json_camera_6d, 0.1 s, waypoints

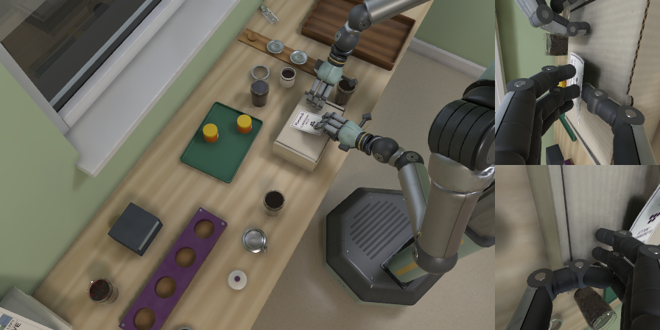R 245 -228 1425, -30 73 61, -40 48 -78, 0, tips 0 22 108, 23 29 146, 0 25 147, -23 23 147. L 250 -131 1346, -67 -38 64, 38 57 73, 0, tips 0 10 145, 23 -11 146, 0 -3 143, -23 -11 147. Base. Camera 1288, 0 -42 -91
{"right": {"position": [0.245, -0.228, 1.425], "rotation": [0.867, 0.475, -0.153, -0.402, 0.485, -0.777], "gripper": 0.000, "thumb": [0.000, 0.022, 0.108], "index": [0.023, 0.029, 0.146], "middle": [0.000, 0.025, 0.147], "ring": [-0.023, 0.023, 0.147]}, "left": {"position": [0.250, -0.131, 1.346], "rotation": [0.641, -0.729, 0.240, 0.379, 0.573, 0.727], "gripper": 0.000, "thumb": [0.000, 0.010, 0.145], "index": [0.023, -0.011, 0.146], "middle": [0.000, -0.003, 0.143], "ring": [-0.023, -0.011, 0.147]}, "base": [0.000, 0.000, 0.000]}

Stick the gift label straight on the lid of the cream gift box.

{"right": {"position": [0.245, -0.225, 1.426], "rotation": [0.867, 0.474, -0.155, -0.405, 0.488, -0.774], "gripper": 0.000, "thumb": [0.000, 0.021, 0.108], "index": [0.023, 0.028, 0.146], "middle": [0.000, 0.025, 0.147], "ring": [-0.023, 0.024, 0.147]}, "left": {"position": [0.252, -0.128, 1.350], "rotation": [0.638, -0.732, 0.239, 0.411, 0.586, 0.698], "gripper": 0.000, "thumb": [0.000, 0.003, 0.142], "index": [0.023, -0.011, 0.146], "middle": [0.000, 0.006, 0.138], "ring": [-0.023, -0.011, 0.147]}, "base": [0.000, 0.000, 0.000]}
